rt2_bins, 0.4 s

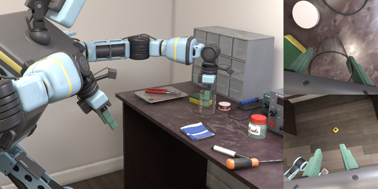R 417 -86 899, 34 37 -87, 74 -68 0, 41. L 650 464 806, 0 0 -100, 1 -100 0, 79. Camera 799 -1034 1327, -27 91 -32, 96 28 0

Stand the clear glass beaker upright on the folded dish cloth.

0 128 128 128 128 128 128 160 128 128 133 128 128 128 120
